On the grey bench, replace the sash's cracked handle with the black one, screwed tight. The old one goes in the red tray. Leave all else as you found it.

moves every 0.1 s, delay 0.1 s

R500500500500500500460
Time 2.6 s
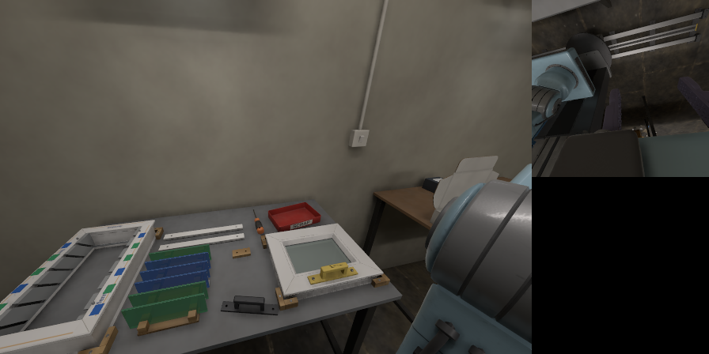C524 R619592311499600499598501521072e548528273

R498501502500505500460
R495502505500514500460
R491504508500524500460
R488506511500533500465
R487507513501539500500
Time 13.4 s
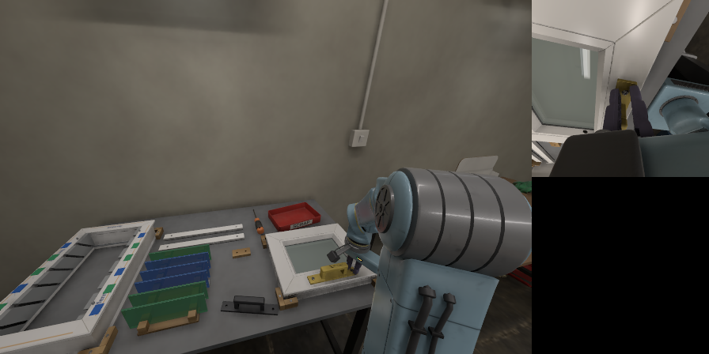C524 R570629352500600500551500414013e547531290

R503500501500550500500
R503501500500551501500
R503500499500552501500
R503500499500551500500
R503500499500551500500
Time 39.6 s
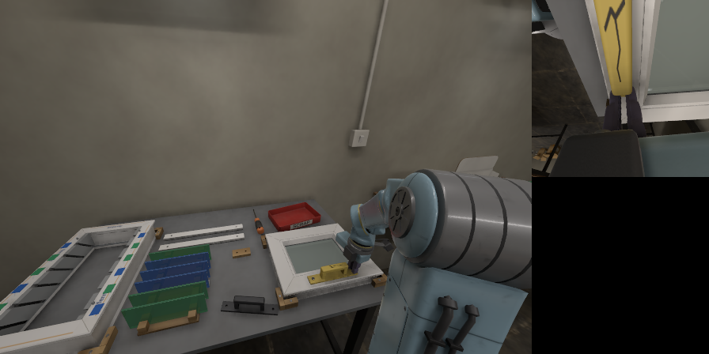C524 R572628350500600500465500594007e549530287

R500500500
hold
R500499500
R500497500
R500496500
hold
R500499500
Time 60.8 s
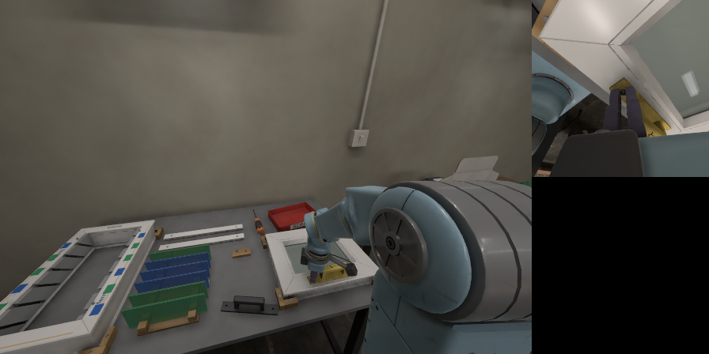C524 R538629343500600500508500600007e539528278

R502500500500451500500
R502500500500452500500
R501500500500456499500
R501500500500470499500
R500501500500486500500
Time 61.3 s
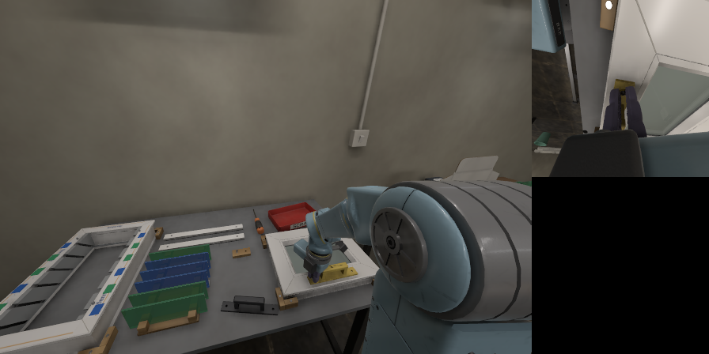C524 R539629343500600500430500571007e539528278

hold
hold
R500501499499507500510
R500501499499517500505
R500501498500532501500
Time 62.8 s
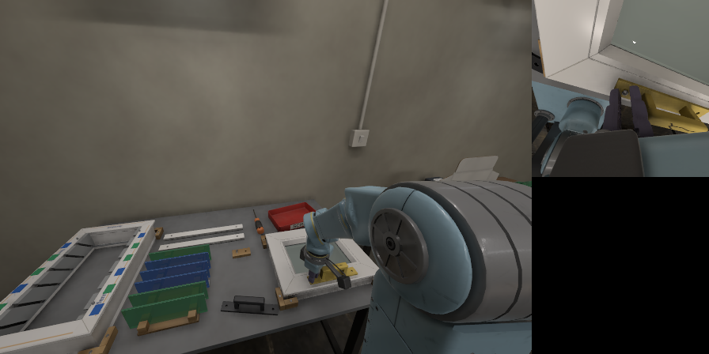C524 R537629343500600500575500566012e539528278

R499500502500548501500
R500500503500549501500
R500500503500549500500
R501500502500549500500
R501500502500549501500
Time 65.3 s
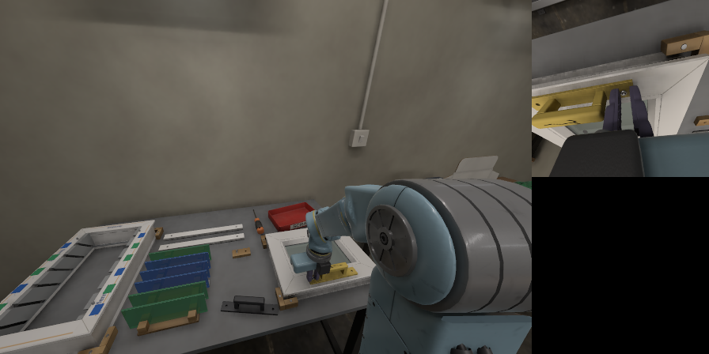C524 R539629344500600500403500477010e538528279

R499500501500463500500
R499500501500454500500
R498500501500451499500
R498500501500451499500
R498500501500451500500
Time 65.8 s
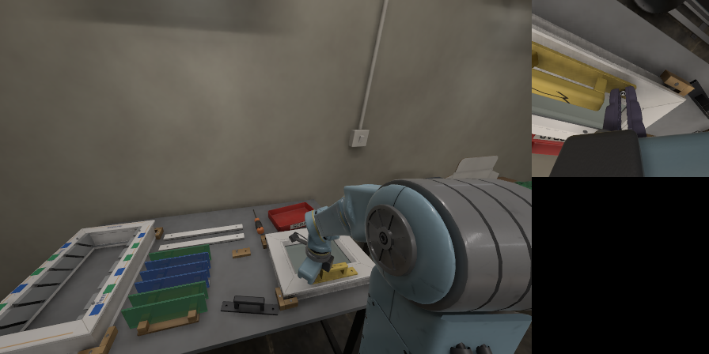C524 R539629345500600500453500412007e538528279

R498500500500451500500
R498500500500451499500
R498500500500452499500
R498500499500451499500
R498500499500451500500
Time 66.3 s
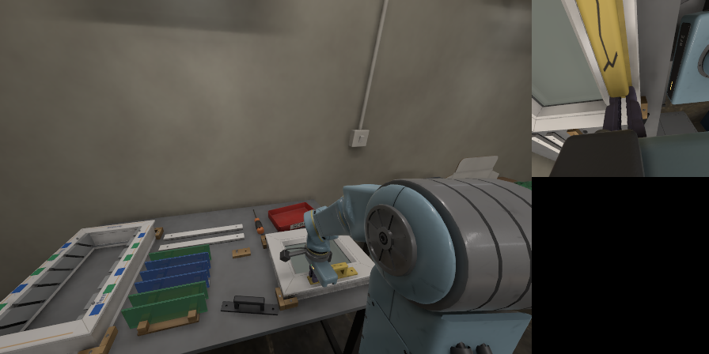C524 R538629345500600500543500410007e538528279

R498500499500451500500
R498500498500451499500
R498500498500451499500
R499500498500451499500
R499500498500451500500
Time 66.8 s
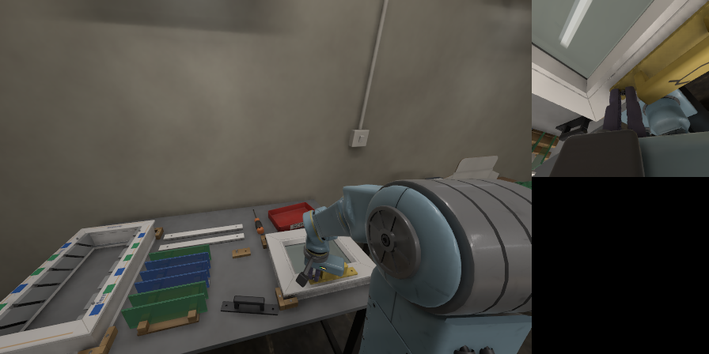C524 R537629344500600500598500479007e538528279

R499500498500450500500
R500500498500450499500
R500500498500450499500
R500500498500451500500
R501500498500452500500
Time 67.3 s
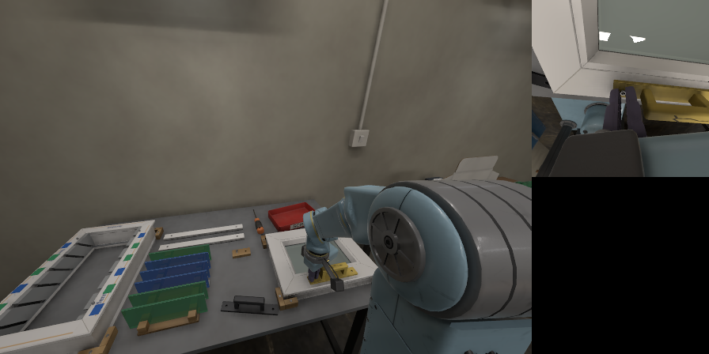C524 R537629343500600500580500560007e538528278

R501500498500451500500
R501500499500451500500
R501500499500451499500
R501500499500450499500
R502501500500451500500
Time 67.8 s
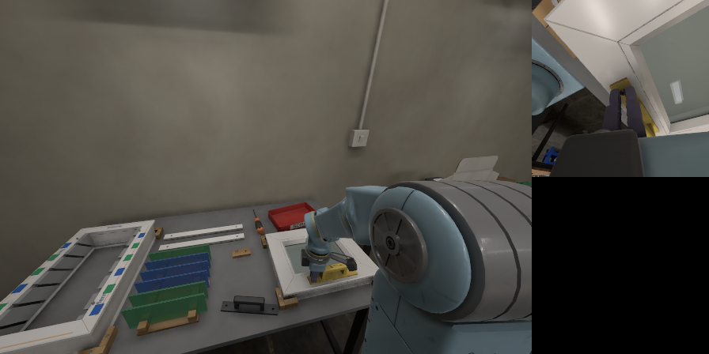C524 R538629343500600500501500600007e539528278

R502501500500451500500
R501500500500454500500
R501500500500460500500
R501500500500475500500
hold
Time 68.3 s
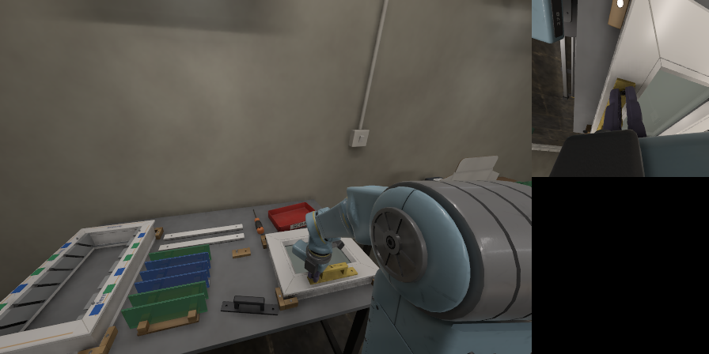C524 R539629343500600500427500568007e539528278

hold
hold
R500501499500508500510
R500501499500517500505
R500501498500531500500
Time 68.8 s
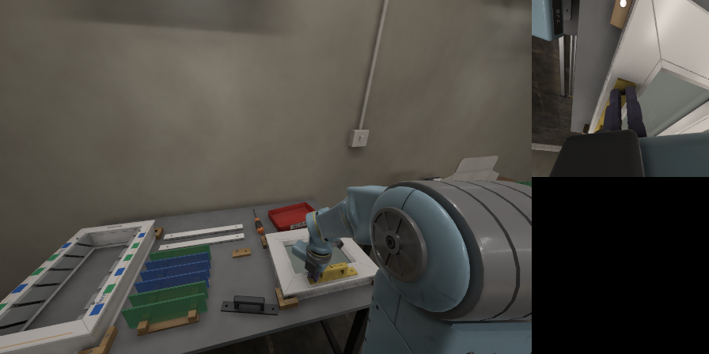C524 R539629343500600500431500572010e539528278

R499501497500543500500
R498500498500548500500
R498499500500548501500
R498500500500548501500
R497500500500548500500
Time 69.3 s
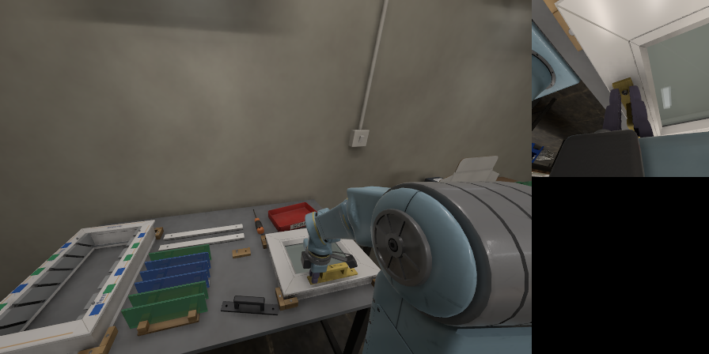C524 R538629342500600500513500599012e539528277

R497500501500548500500
R497500502500548501500
R498500502500548501500
R498500502500548500500
R499500502500549500500
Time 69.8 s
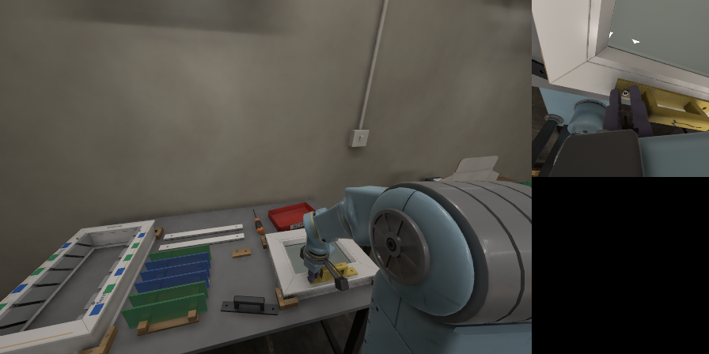C524 R537629343500600500582500558012e539528277

R499500502500549500500
R500500503499549501500
R500500503500550501500
R501500503500550500500
R501500502500549500500
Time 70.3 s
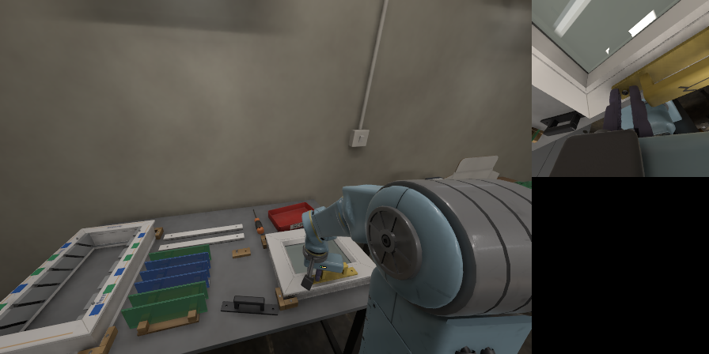C524 R536629344500600500595500469012e538528279

R501501502500549501500
R502500502500549501500
R503500502500549501500
R503500501500549501500
R502500500500549500500
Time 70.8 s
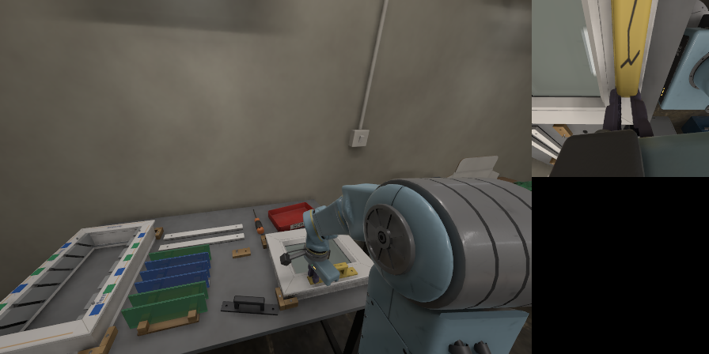C524 R538629345500600500532500405012e538528280

R502500500500549500500
R503500500500550501500
R503500499500548501500
R502500499500549501500
R502500498500550501500
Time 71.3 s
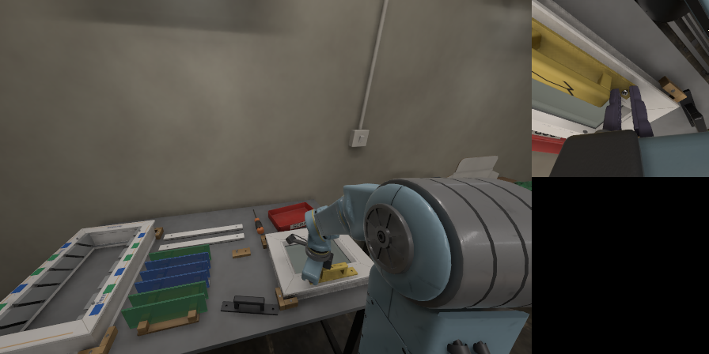C524 R539629345500600500444500417012e538528280

R502500498500548500500
R500500497500544500500
R499500498500534501500
R499500499500517501500
hold
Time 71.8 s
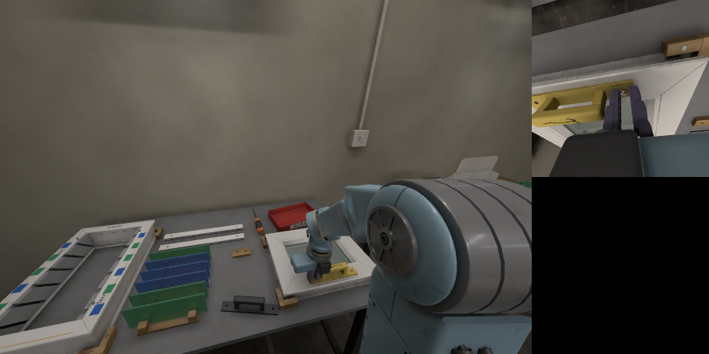C524 R539629344500600500402500480012e538528279

hold
R500500500500492500488
R499500500500483499500
R499500500500469499500
R499500501500457500500
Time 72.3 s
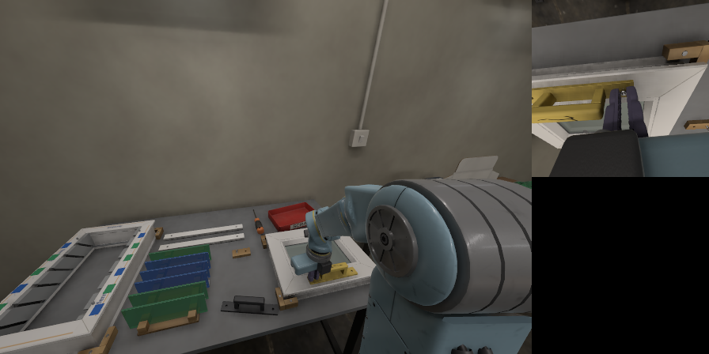C524 R539629344501600500410501456008e538528279

R498500501500452500500
R498500501500452500500
R498500501500451499500
R498500500500451499500
R498500500500451500500
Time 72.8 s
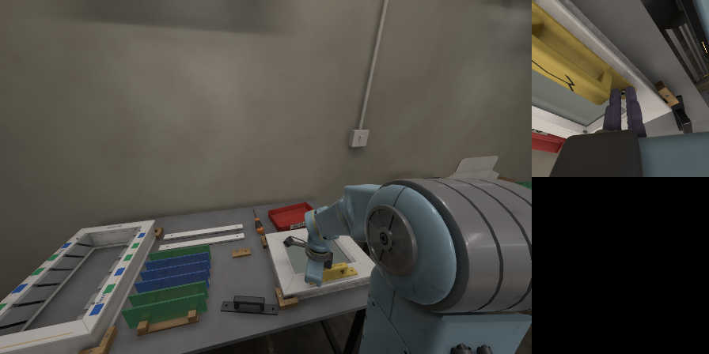C524 R538629345500600500471501404007e538528279

R498500500500450500500
R498500500500451499500
R498500499500451499500
R498500499500451499500
R498500499500451499500
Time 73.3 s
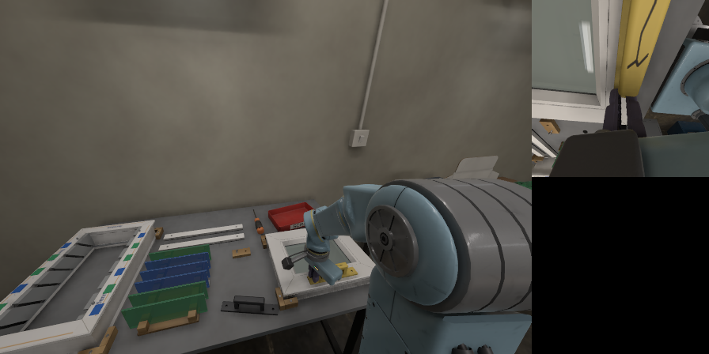C524 R537629345500600500567500426007e538528279

R498500498500451499500
R499500498500451500500
R499500498500451500500
R499500498500451500500
R500500498500451499500
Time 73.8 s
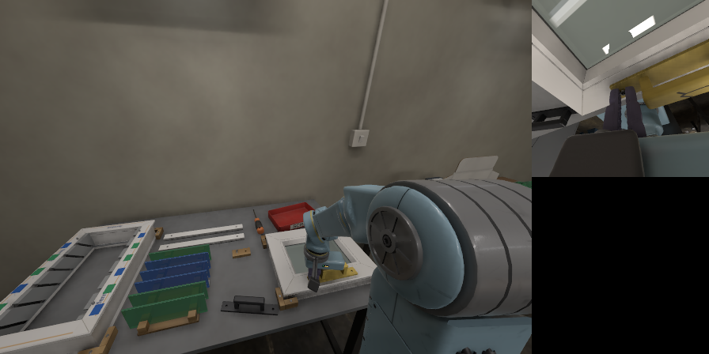C524 R537629344500600500600500500007e538528278

R500500498500450499500
R500500498500450500500
R501500498500451500500
R501500498500451499500
R501500499500452499500
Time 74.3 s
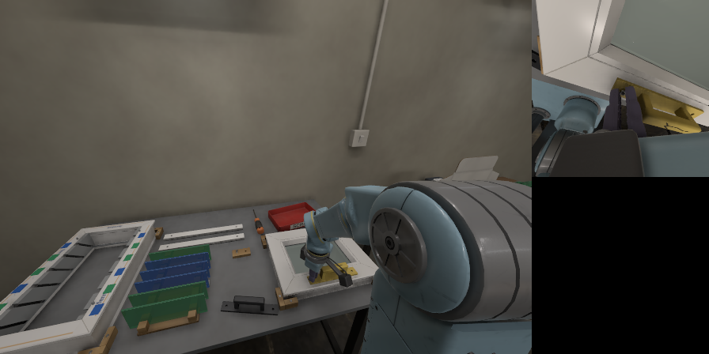C524 R538629343500600500559500580007e539528278

R501500499500451500500
R501500499500450500500
R501500499500450500500
R501500500500451500500
R501500500500452500500
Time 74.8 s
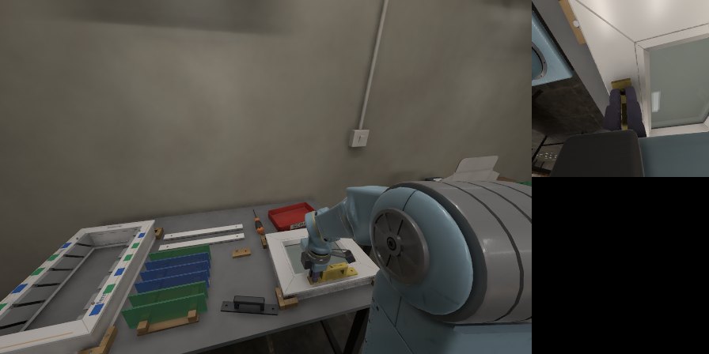C524 R538629343500600500471500596007e539528277

R501500500500457499500
R501500500500468499500
R500500500500486500500
hold
hold
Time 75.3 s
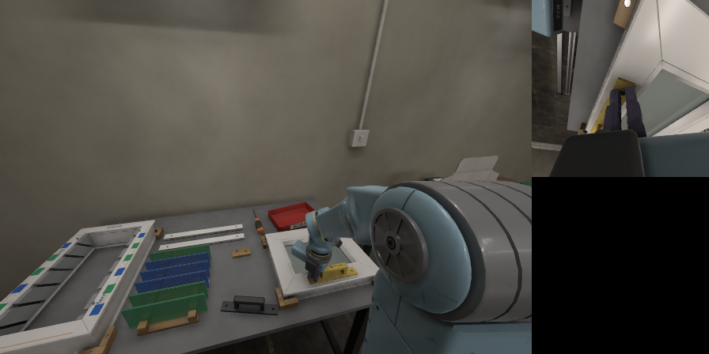C524 R539629343500600500425500566007e539528278

R500500499499508500510
R500500499499517500505
R500500498500531501500
R499501497500543501500
R498500498500547500500
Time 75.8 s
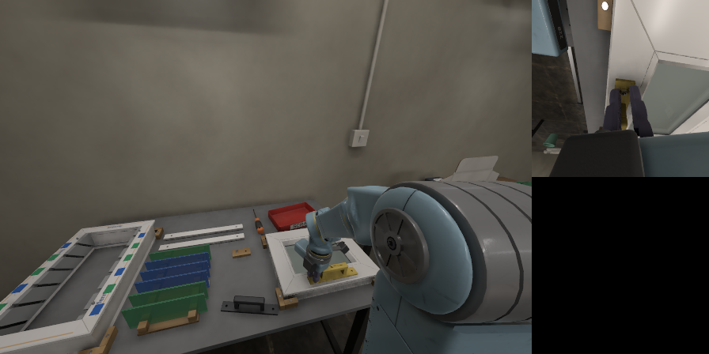C524 R539629343500600500452500588012e539528277

R498500500500548500500
R498500500500548500500
R497500500500548500500
R497500501500548500500
R498500501500547501500
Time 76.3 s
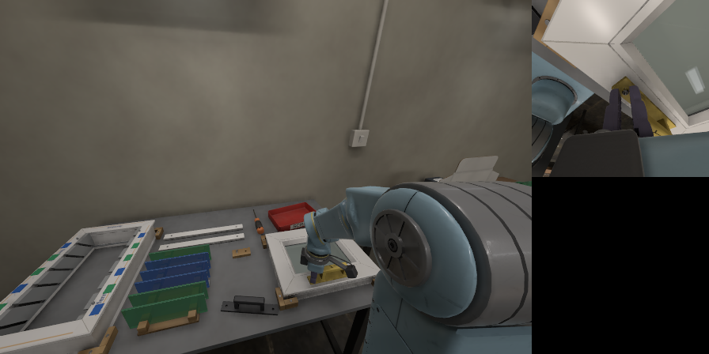C524 R537629342500600500540500592012e539528277

R498500502500548501500
R498500502500549500500
R499500503500549500500
R499500502500549500500
R500500502500549500500
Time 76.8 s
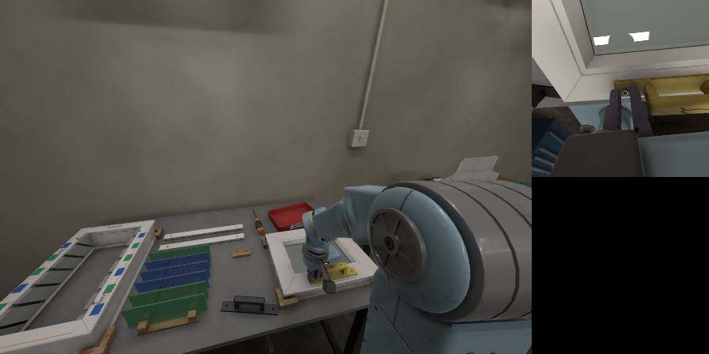C524 R537629344500600500597500524012e538528278

R500500503500550501500
R500500503500549501500
R501500503500549500500
R502500502500548500500
R502500502500549501500
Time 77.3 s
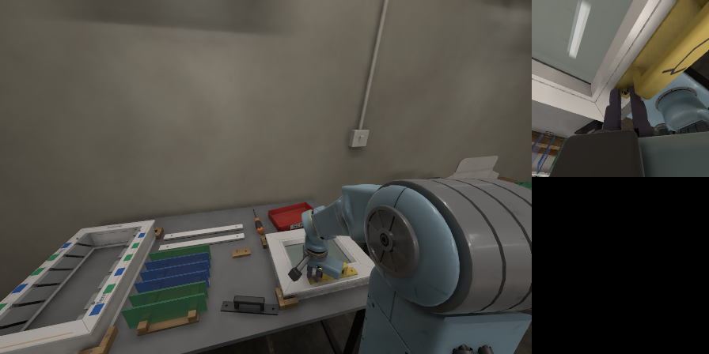C524 R537629345501600500577500437012e538528279

R502500501500549501500
R502500501500549501500
R503500501500549501500
R503500500500550500500
R503500499500550500500
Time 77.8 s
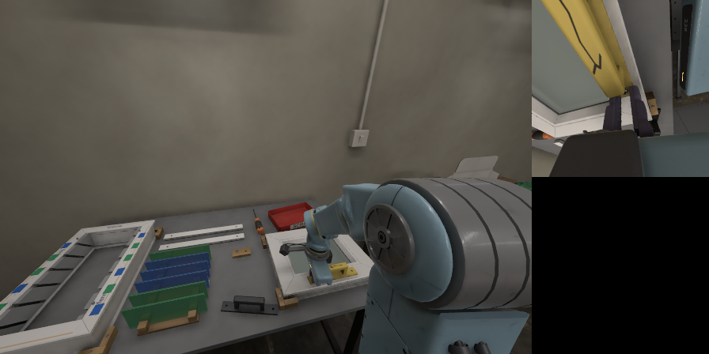C524 R538629345500600500486500401012e538528280

R502500499500549501500
R502500499500549501500
R502500498500549501500
R502500498500548500500
R500500498500545500500
